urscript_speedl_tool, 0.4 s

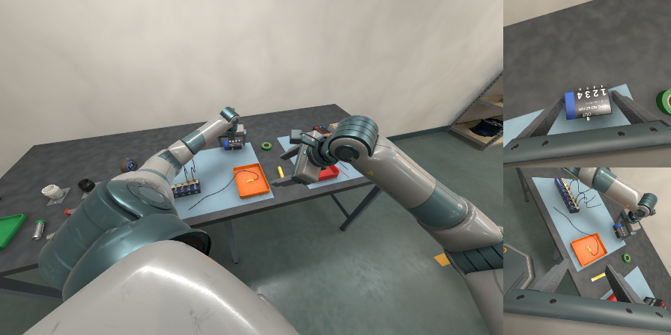R 93 400 378, -38 80 46, 35 -33 88, 90. L -112 611 790, -5 90 43, 99 0 11, 120. Camera 633, 0 72 70, 100 0 0

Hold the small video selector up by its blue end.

speedl(in_tool([0.000, 0.000, 0.000, 0.00, 0.00, 0.00]), a=5) # right
rq_move(76) # right
speedl(in_tool([0.001, 0.000, -0.001, 0.01, 0.00, -0.01]), a=5) # left
rq_move(94) # left
